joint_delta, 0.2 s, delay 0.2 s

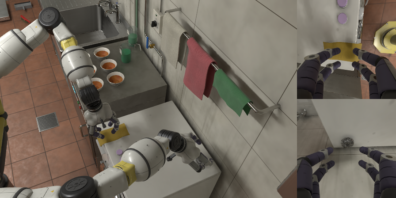R joints 104 14 -123 57 94 -40 -50, 1120 -181 970, 63 10 -77, -16 99 0, 98, tips 29 -62 235, 29 62 235, -29 61 235, -29 -62 235. L joints 116 24 -120 111 -84 66 -88, 647 134 914, 17 3 -98, -97 -19 -18, 44, tips 29 35 234, 29 -35 235, -29 -35 235, -29 35 234. Torso joints 615. Camera 607 -862 2262, 19 65 -74, 97 -24 4

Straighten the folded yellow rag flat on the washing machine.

R499499500499499500501500t500500500i500501500m500500500r500500500 L541452453647290498761501t500501501i500501500m500500500r500500500 T501
